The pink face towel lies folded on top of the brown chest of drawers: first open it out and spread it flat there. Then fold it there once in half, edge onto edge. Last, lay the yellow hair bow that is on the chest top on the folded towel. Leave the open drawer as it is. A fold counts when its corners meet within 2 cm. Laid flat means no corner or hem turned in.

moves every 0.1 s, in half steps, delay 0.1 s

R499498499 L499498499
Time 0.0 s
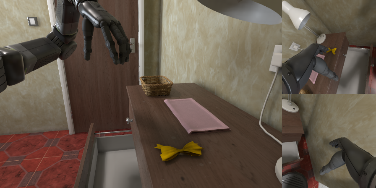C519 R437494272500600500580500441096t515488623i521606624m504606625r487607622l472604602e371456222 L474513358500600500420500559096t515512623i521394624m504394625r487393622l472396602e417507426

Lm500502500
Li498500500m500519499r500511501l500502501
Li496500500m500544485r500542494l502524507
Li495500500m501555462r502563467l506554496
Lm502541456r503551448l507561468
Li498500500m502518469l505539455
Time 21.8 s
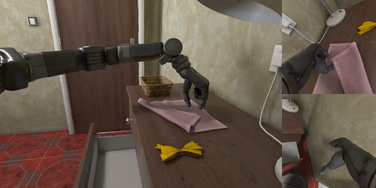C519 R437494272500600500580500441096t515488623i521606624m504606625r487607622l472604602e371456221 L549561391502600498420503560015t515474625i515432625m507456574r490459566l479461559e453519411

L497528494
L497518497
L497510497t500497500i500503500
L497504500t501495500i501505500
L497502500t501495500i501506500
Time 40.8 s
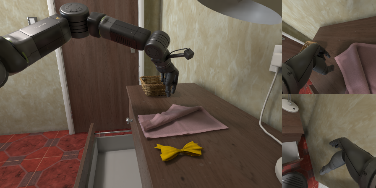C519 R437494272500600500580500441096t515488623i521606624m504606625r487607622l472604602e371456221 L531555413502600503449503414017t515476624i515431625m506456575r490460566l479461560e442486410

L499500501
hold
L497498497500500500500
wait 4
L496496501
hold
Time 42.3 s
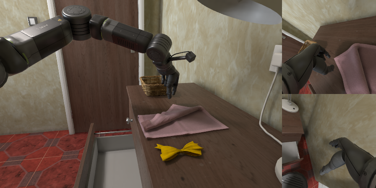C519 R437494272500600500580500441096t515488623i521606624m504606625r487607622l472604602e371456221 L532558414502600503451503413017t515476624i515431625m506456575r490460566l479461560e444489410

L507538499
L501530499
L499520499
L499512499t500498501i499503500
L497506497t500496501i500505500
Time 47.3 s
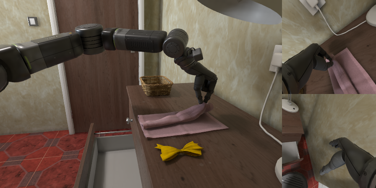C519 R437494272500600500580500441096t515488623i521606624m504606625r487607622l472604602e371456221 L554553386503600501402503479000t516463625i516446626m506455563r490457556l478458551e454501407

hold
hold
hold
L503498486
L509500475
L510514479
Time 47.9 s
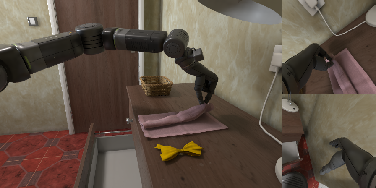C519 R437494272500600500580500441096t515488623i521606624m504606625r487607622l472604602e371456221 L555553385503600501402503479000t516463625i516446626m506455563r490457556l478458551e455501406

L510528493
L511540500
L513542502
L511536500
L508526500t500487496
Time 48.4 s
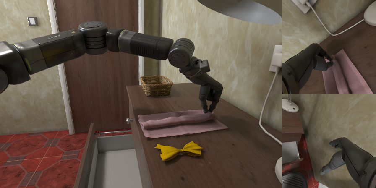C519 R437494272500600500580500441096t515488623i521606624m504606625r487607622l472604602e371456221 L558561382503600501402503479000t516463625i516446626m506455563r490457556l478458551e459501402

L501514499t499492497i501508497m500500502r500501502l500501501
Lt499502499i500497499m500501504r500501504l501502506
Lt499509499i499490499m500501509r500503507l501502505
L497496500t499510500i499489499m500501505r500502507
Lt499509500i499490500m500500503r500501505l500500502
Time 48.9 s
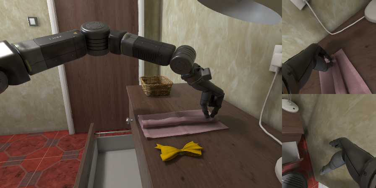C519 R437494272500600500580500441096t515488623i521606624m504606625r487607622l472604602e371456221 L560566382503600501402503479001t516465624i516443625m506456568r490459560l479460555e460501401

Lt499503500i499496500m500500502r500500502l500500502
Lt500501500r500500502
Lm500500502l500500502
Lm500500502
L497496497t500497500i500502500
L500496483t500492499i501506499m500500499r500500498l501500499
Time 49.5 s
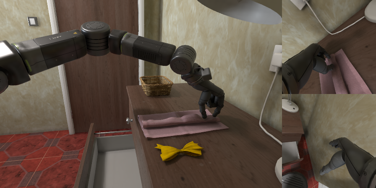C519 R437494272500600500580500441096t515488623i521606624m504606625r487607622l472604602e371456221 L560565382503600501402503479012t515472624i515434625m506456573r490460566l478461559e461501401

L505496468t501488497i502510497m500500497r500500497l501499497
L507496455t501491498i501508498
L507496452t500497499i500503499m500500498r500500498
L507494452t500510503i499491503l501500500
L505488456t499529504i498472504m500500502r500500502l500501502
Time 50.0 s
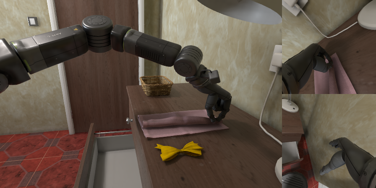C519 R437494272500600500580500441096t515488623i521606624m504606625r487607622l472604602e371456221 L562565373503600501402503479000t516462622i516443623m507456570r490460563l479460556e464498395

L502468468t500538502i498464502m500501504l500501503
L496450482t500532499i500470499
L476446498m500500502r500500502l500500502
L453460512t500508499r500500501
L440478521i500498500
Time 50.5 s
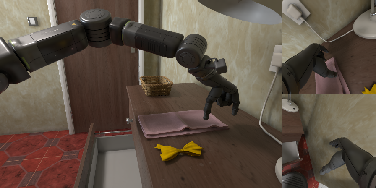C519 R437494272500600500580500441096t515488623i521606624m504606625r487607622l472604602e371456222 L560557368503600501402503479058t515503624i515403625m507457574r490460566l479461559e464493393

L440490524e456538564
L440496524500500503500e458538557
L439498520e457512544
L434496521e451472530
L432494527e444450523
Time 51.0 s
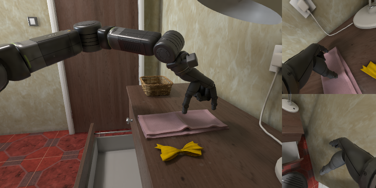C519 R437494272500600500580500441096t515488623i521606624m504606625r487607622l472604602e371456221 L545555373503600500402503479061t515505624i515401625m507457574r490460566l479461560e453499408

L427494531e439454523
L424496531500500503500e437458521
L434498527498500504500
L451496522
L471500511
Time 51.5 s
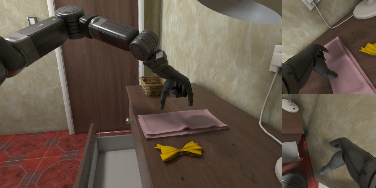C519 R437494272500600500580500441096t515488623i521606624m504606625r487607622l472604602e371456221 L528555380502600500402502479061t515505624i515401625m507457574r490460566l479461560e437487413

L489502503
hold
L499500499
hold
hold
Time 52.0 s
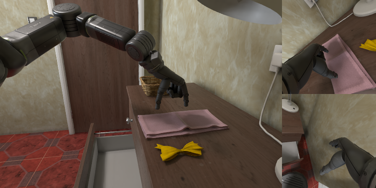C519 R437494272500600500580500441096t515488623i521606624m504606625r487607622l472604602e371456221 L526556381501600500402501479061t515505624i515401625m507457574r490460566l479461560e435485414

L499496493500506500500t500499500i500501500
L499496484500514500500t500493500i500507500
L499496476500524500500t500488500i500512500
L499496470500530500500t500488500i500511500
L499496465500534500500t500489500i500511500
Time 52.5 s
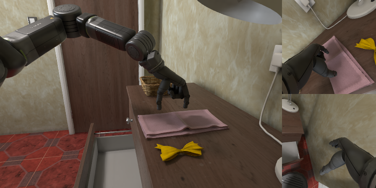C519 R437494272500600500580500441096t515488623i521606624m504606625r487607622l472604602e371456221 L526555378501600500400501491048t515496625i515411626m507457574r490460566l479461560e435486414

L499496465500536500500t500489500i500511500
L499496465499538499500t500489500i500511500
L498498463499538499500t500490500i500511500
L498498463500536500500t500491500i500505500
L498496463500536500500t500501500i500503500
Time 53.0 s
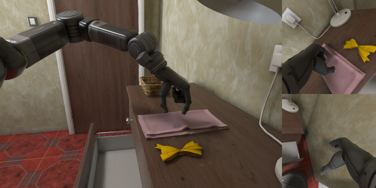C519 R437494272500600500580500441096t515488623i521606624m504606625r487607622l472604602e371456221 L526555369501600499403501523023t515481625i515427626m507457574r490460566l479461560e436491415

L498496466500536500500t500496499i501508499m500500499r500500499l500500499
L498496463500538500500t500498500i500502500m499500500r499500500l500501500
L499496465500536500500t500495499i500504499
L498496463500538500500t500499500i500497500m500500501
L497498465500536500500i500498500
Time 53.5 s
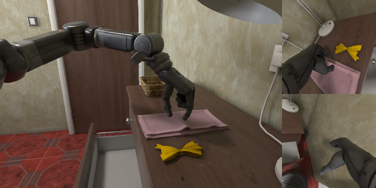C519 R437494272500600500580500441096t515488623i521606624m504606625r487607622l472604602e371456221 L526555360500600499415501553016t515476624i516433625m506457574r490460566l478461560e440499416

L498498463500536500500r501500500l501500500
L499496465500536500500i499499500
L499496465500538500500
L499496465500538500500
L498498463500536500500
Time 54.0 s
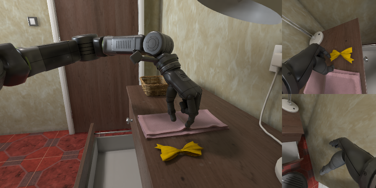C519 R437494272500600500580500441096t515488623i521606624m504606625r487607622l472604602e371456221 L526555351500600499437500578018t515476624i515430625m506457574r490460566l479461560e448509414

L498496463500536500500
L498496463500536500500
L499496467500534500500
L498496472500530500500
L498496477500524500500
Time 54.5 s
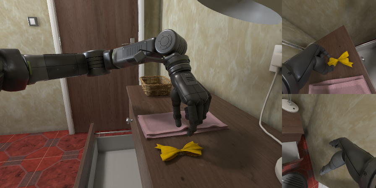C519 R437494272500600500580500441096t515488623i521606624m504606625r487607622l472604602e371456221 L527555342500600499464500593018t515476624i515430625m506457574r490460566l479461560e457523407

L496498484500516500500
L497500491
L497502497
hold
hold
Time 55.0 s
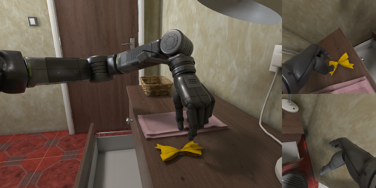C519 R437494272500600500580500441096t515488623i521606624m504606625r487607622l472604602e371456221 L527555339499600499473500596018t515476624i515430625m506457574r490460566l479461560e461529403

hold
L494510500501506499500
L492524500501512499500
L489538500501516499500
L490542501499516499500
L492540500499512499500
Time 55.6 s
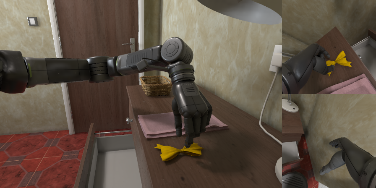C519 R437494272500600500580500441096t515488623i521606624m504606625r487607622l472604602e371456221 L525561339500600500482500598018t515476624i515430625m506457574r490460566l479461560e461529403

L494534500
L496522498
L497512500
L497504500
hold
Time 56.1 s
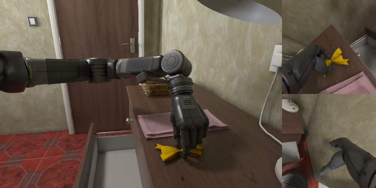C519 R437494272500600500580500441096t515488623i521606624m504606625r487607622l472604602e371456221 L525568339500600500485501599018t515476624i515430625m506457574r490460566l479461560e460530404

hold
Lt500498500i500502500
Lt500496500i500504500
Li500504500
Lt500496500i500504500
Lt499497500i500504500
Lt499497500i500504500
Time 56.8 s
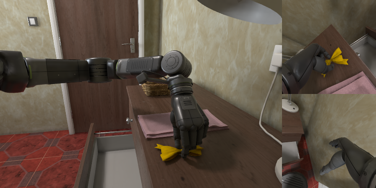C519 R437494272500600500580500441096t515488623i521606624m504606625r487607622l472604602e371456221 L525569339500600500485501599012t515472624i515434625m506457574r490460566l479461560e459530405

Lt500497500i501505500
Lt500497500i500505500
Lt500496500i500505500
Li500505500
Lt500496500i501505500
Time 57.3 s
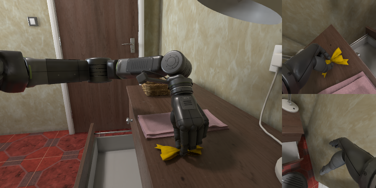C519 R437494272500600500580500441096t515488623i521606624m504606625r487607622l472604602e371456221 L525569339500600500485501599004t515467624i516441625m506457574r490460566l479461560e459530405

Lt500496500i501505500
Lt500496500i501505500
Lt500498499i500503499
Lt501494498i501507497m500500498r500499498l500499498
Lt501489496i502511495m500500497r500500497l500500497
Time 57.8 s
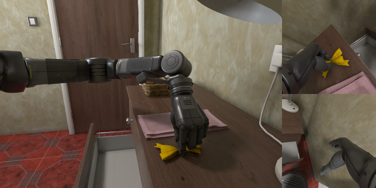C519 R437494272500600500580500441096t515488623i521606624m504606625r487607622l472604602e371456221 L525568339501600499485501599000t515465625i516445626m506457574r490460566l479461560e459530405

L499494499m500500497l501500497
L497476500t501488496m500500497r500500497l501500497
L497458500i501510496m500500497r500500497
L497452500m500500497l500500498
L499458499m500500497r499500497l500500498
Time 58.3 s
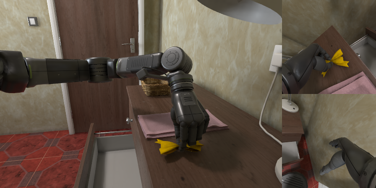C519 R437494272500600500580500441096t515488623i521606624m504606625r487607622l472604602e371456221 L525565339501600500485500599000t515463624i517446625m506457570r491460562l479461555e460529404

L497474500
Lt502490497m500500497r500499497l500499498
L497496500
Lm500500497r500499498l500499498
hold
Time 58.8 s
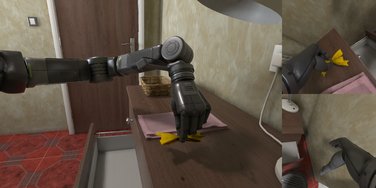C519 R437494272500600500580500441096t515488623i521606624m504606625r487607622l472604602e371456221 L525560339500600500485501599000t515463624i516446625m507456566r490459558l479460553e461529403

L500496511
L504496533m500499498r500499499l500499499
L510494560
L514492581
L516492595r499498499
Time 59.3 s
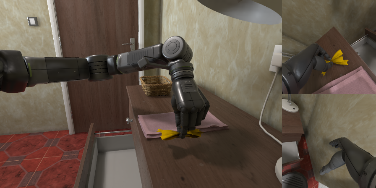C519 R437494272500600500580500441096t515488623i521606624m504606625r487607622l472604602e371456221 L526559345500600500485500599000t515463624i516447625m507455563r490459556l478459551e459527405

L518492599
L516494595
L515494591
L512504577503500500500
L509518555
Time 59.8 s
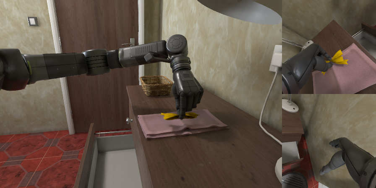C519 R437494272500600500580500441096t515488623i521606624m504606625r487607622l472604602e371456221 L531558370500600499485501599000t515463624i516447625m507455563r490457556l478458551e456523408

L504530533
L500532517
L497524506t501495499i501505499
L497512500t500501500i500500501
Li500499500
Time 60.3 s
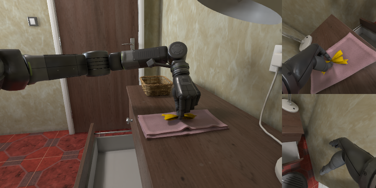C519 R437494272500600500580500441096t515488623i521606624m504606625r487607622l472604602e371456221 L533565379500600500485500599000t515463624i516446625m507455563r490457556l478458551e457524408

Lt500502500i500499499
L497496500t500502500i500498499
Lt500503500i499497500
Lt500509500i499489500m500501504r500502504l500501503
Lt500508500
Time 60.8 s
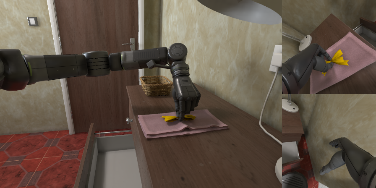C519 R437494272500600500580500441096t515488623i521606624m504606625r487607622l472604602e371456221 L533566378500600500485500599001t515466624i516444625m507455563r490457556l478458551e457524408

Lt500505500i499492500m500501508r500502507l501502506
Li499496500m500500505l501501503
Lr500500504
Lm500500502r500500502l500500502
Lm499500502r500500502l500500503
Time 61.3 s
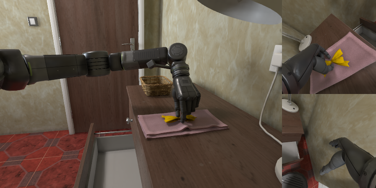C519 R437494272500600500580500441096t515488623i521606624m504606625r487607622l472604602e371456221 L533566378500600500485500599014t515473624i515433625m507456570r490459563l479460556e457524408

Lr500500502l500500502
Lm500500503l501500502
Lt501495499i501505499m500500501l501500500
Lt501491498i502509498m500500498r500500497l501500497
L497494500t501491498l501500497
L497478500t499504501i499496501m500500502r500500501l500500502
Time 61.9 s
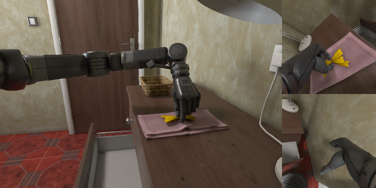C519 R437494272500600500580500441096t515488623i521606624m504606625r487607622l472604602e371456221 L533566378500600500485500599007t516469623i516436624m506457572r490459565l479461558e457524408

L497458500t499508502m500500502r500500502l500500502
L496452501m500500502r500500502
L493470501m500499501r500500501l500500501
L494488500t500501500
hold
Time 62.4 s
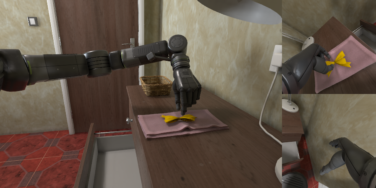C519 R437494272500600500580500441096t515488623i521606624m504606625r487607622l472604602e371456221 L533558379501600500485500599014t515474624i515433625m506457573r490459565l479461559e457524407

hold
L494478503500498500500
L490456507500496500500
L483442519500490500500
L474442531500482500500
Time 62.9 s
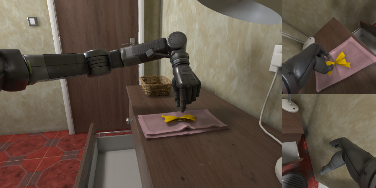C519 R437494272500600500580500441096t515488623i521606624m504606625r487607622l472604602e371456221 L532555379500600500484500599014t515474624i515432625m506456574r490459566l479461560e457523407

L464446543500474500500
L456450553500468500500
L453452558500464500500
L452454560499464499500
L452456560499464499500
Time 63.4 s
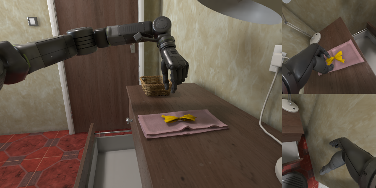C519 R437494272500600500580500441096t515488623i521606624m504606625r487607622l472604602e371456221 L524542391500600501462499592014t515474624i515432625m506456574r490459566l479461560e441501416

L453456558500464500500
L458458554500468500500
L462462547500472500500
L471472536500478500500
L481480524501486501500
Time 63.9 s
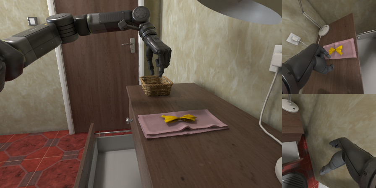C519 R437494272500600500580500441096t515488623i521606624m504606625r487607622l472604602e371456221 L513532405501600500436500577014t515474624i515432625m506456574r490459566l479461560e423491421

L490488510501494501500
L496494501500498500500
hold
hold
hold
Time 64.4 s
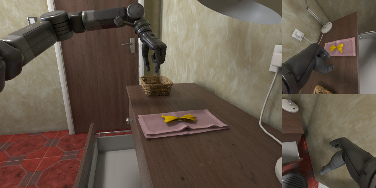C519 R437494272500600500580500441096t515488623i521606624m504606625r487607622l472604602e371456221 L510529408500600500431500573014t515474624i515432625m506456574r490459566l479461560e420490421

hold
hold
L500498497
hold
hold
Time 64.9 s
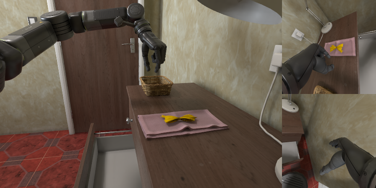C519 R437494272500600500580500441096t515488623i521606624m504606625r487607622l472604602e371456221 L510529408500600500431500573014t515474624i515432625m506456574r490459566l479461560e420490421

L499498499
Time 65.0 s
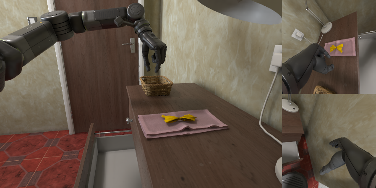C519 R437494272500600500580500441096t515488623i521606624m504606625r487607622l472604602e371456221 L510529408500600500431500573014t515474624i515432625m506456574r490459566l479461560e420490421

hold
hold
hold
hold
hold
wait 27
done
